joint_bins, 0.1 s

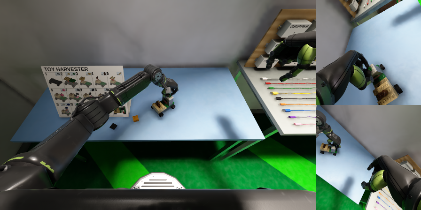R joints 66 82 -31 119 88 -89 25, 401 -360 1173, -1 0 -100, 99 17 -1, 27, tips 15 17 124, 15 76 125, 6 43 74, -10 41 66, -21 39 60. L joints 58 4 -61 60 58 -59 -15, 567 -69 856, -1 3 -100, -52 86 4, 3, tips 18 -33 106, 19 -59 108, 6 -45 63, -10 -43 56, -22 -42 51. Torso joints 460. Base. Head 0 54. Camera 96 -3 1419, 59 0 -81, 0 -100 0

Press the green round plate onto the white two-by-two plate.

128 128 128 128 128 128 128 73 128 128 128 128 128 128 128 128 128 128 128 128 128 128 128 128 128 128 128 128 128 128 0 128 128 128 128 128 128 128 128 128 128 128 128 128 128 128 128 128 128 128 128 128
